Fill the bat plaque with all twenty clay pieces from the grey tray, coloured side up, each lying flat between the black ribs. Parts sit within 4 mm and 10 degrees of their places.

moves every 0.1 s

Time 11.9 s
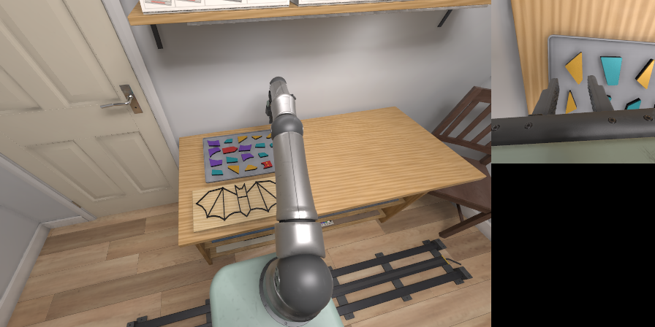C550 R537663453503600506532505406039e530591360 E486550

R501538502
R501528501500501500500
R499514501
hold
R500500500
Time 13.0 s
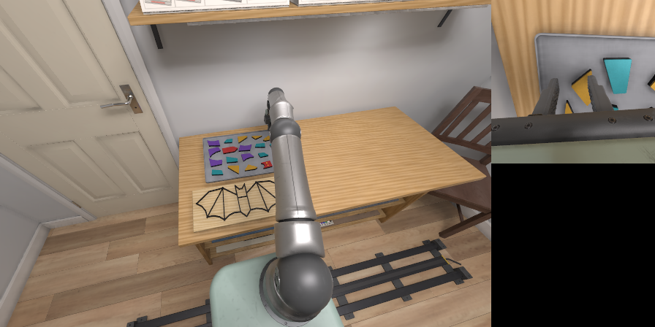C550 R536673452502600505530504405039e529595360 E486550

R489502488496501502500
R494502492
R498500497499500500500
hold
R500501500
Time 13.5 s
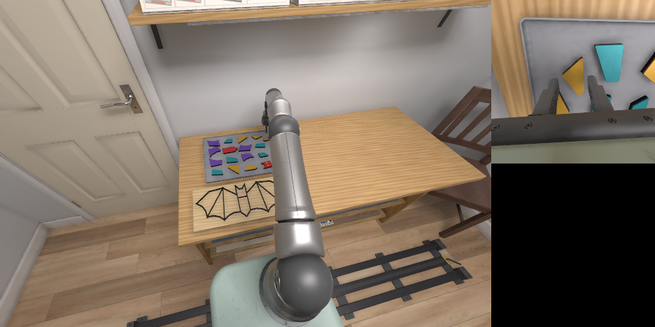C550 R532673448500600500529500404039e527592360 E486550

hold
hold
R500507500
R500513500
R500512500
R500506500
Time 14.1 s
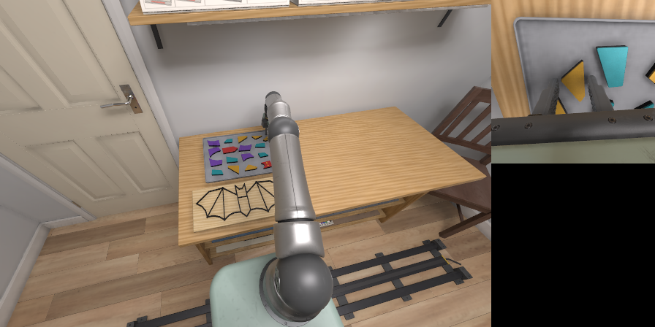C550 R532677447500600500529500404039e527594360 E486550

R500503500
hold
hold
R500500500500500500460
hold
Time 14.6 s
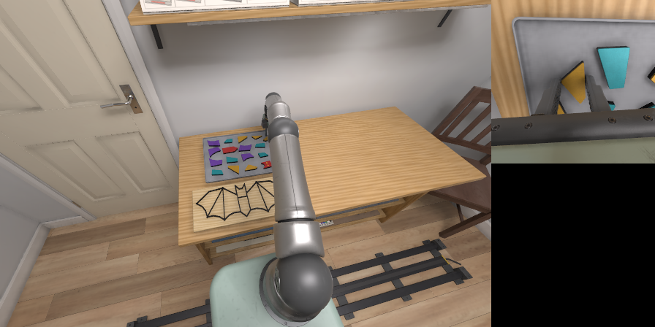C550 R532678448500600500529500404032e527595360 E486550

hold
hold
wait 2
R500491500
R500483498500499500500
R499480489500494500500
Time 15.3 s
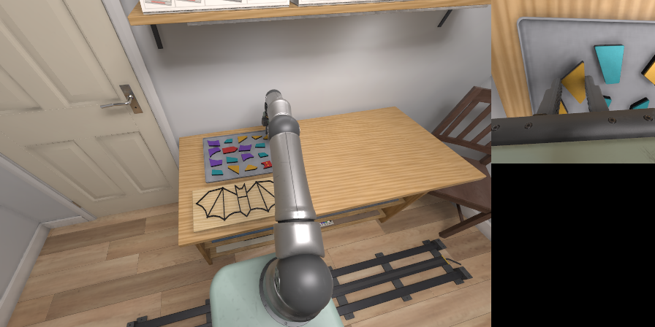C550 R532673447500600500531500405032e527592360 E486550

R497482478500487500500
R496487470500476500500
R496494466499467500500e506457481
R496498467499464500500
R496498468500463500500
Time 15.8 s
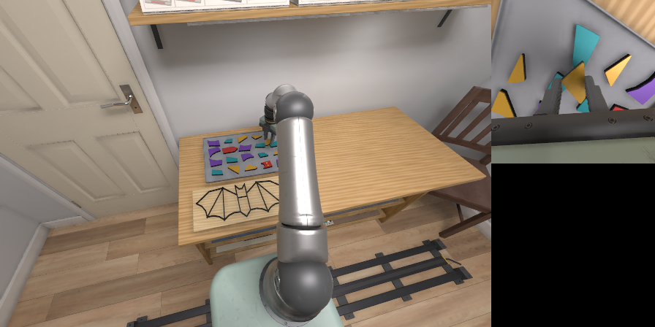C550 R530669430500600501576500435032e528568351 E486550

R495499469500463500500
R496500469499463500500
R496500469499463500500
R497500469500463500500
R497500469500463500500
